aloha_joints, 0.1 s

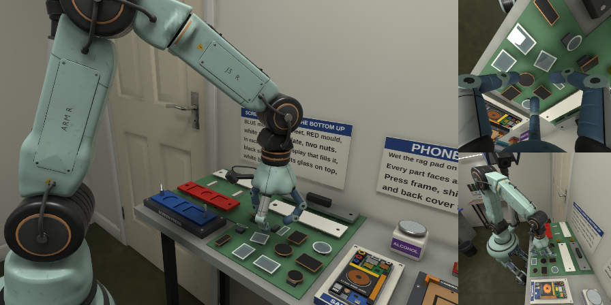R joints 2 2 114 1 52 -50, 390 -9 56, -1 1 -100, 68 73 0, 51, tips 0 -34 136, 29 17 135, -29 17 135. Torso joints 106. Base. Camera 147 -530 422, 25 91 -33, 96 -27 0
[0.030, 0.029, 1.989, 0.022, 0.913, -0.864, 0.36, 0.000, -0.034, 0.136, 0.029, 0.017, 0.135, -0.029, 0.017, 0.135, 0.106, 0.000, 0.000, 0.000]

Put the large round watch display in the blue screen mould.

[0.080, 0.093, 1.958, 0.018, 0.868, -0.936, 0.35, 0.000, -0.033, 0.135, 0.028, 0.016, 0.133, -0.028, 0.016, 0.133, 0.106, 0.000, 0.000, 0.000]
